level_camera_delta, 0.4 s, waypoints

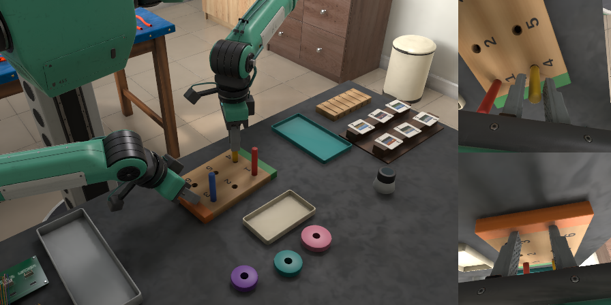R -108 628 672, 43 81 39, -67 0 74, 35. L -6 585 797, 0 100 0, -15 0 99, 22. Camera 1464, -2 61 79, 100 3 0

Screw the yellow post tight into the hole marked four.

R499506500499500501501 L500501500500500500478
